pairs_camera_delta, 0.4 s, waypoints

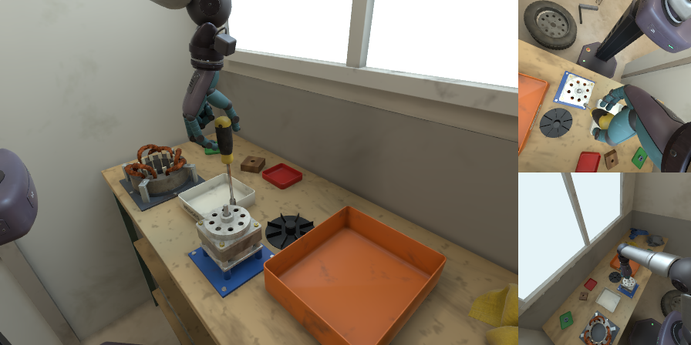R -75 -79 608, 46 62 64, -80 60 -1, 44, tips 16 17 124, 24 76 126, 6 77 125, -10 40 66, -22 39 59. Base. Camera 1360, -5 -86 -51

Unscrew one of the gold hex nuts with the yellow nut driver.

position x=+0 y=-1 z=+0 rotation rx=+0.1 ry=-0.3 rz=-0.2 grip=-11 thumb thumb_x=-1 thumb_y=+5 thumb_z=+0 index index_x=+0 index_y=-7 index_z=+0 middle middle_x=+0 middle_y=-6 middle_z=+0 ring ring_x=+0 ring_y=+0 ring_z=-1 little little_x=+0 little_y=+0 little_z=+0 | base forward=+0 left=-1 turn_left=+0.0
